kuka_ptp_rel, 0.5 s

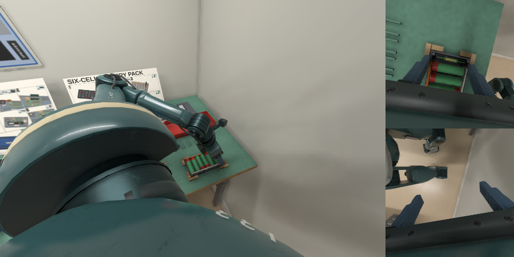R joints -8 147 34 143 -31 48 -46, 242 -137 233, -2 18 -98, 99 17 1, 110. L joints 61 82 -85 137 -129 60 50, 360 275 38, 40 -11 -91, -26 -97 1, 74. Torso joints 355. Base. Head 53 42. Camera 79 67 489, 44 59 -67, 80 -60 0

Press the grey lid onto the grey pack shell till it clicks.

L: PTP_REL {A1 2.98, A2 2.88, A3 3.03, A4 0.37, A5 7.69, A6 1.27, A7 -4.66}
L: GRIP(103.1)
